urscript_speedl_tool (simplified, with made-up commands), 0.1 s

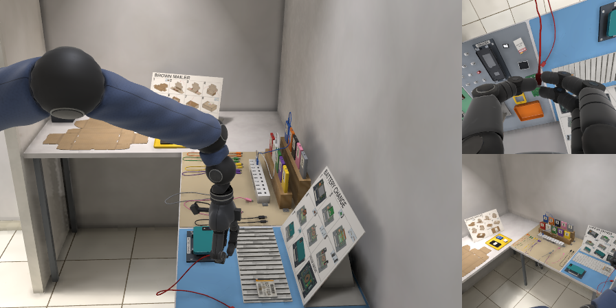R 2 800 1083, 5 100 1, 26 -3 97, 4, tips 0 -15 159, 15 12 160, -15 11 160. Base. Camera 1012, 1 42 91, 100 -3 0

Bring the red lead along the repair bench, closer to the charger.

speedl(in_tool([-0.006, 0.004, -0.136, 0.02, -0.09, -1.53]), a=5)
rq_move(255)
set_thumb([0.000, 0.000, 0.000])
set_index([0.000, 0.000, 0.000])
set_middle([0.000, 0.000, 0.000])
set_base([0.000, 0.000, 0.00])
